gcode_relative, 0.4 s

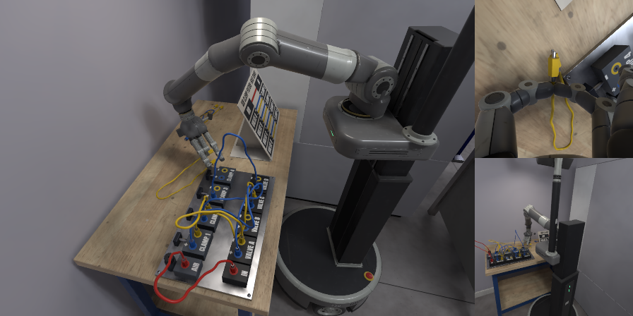R 636 -26 55, -28 16 -95, -59 75 29, 0, tips 0 -12 159, 30 106 172, 0 8 162, -30 103 173. Base. Camera 430 793 747, 6 -76 -65, -100 -6 -2

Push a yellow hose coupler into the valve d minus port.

G91 G1 X-1.1 Y3.8 Z3.1 A2.2 B0.4 C1.5 S0.0
M100 (index) 0.0 -2.1 1.1
M100 (ring) 0.0 -5.4 1.2
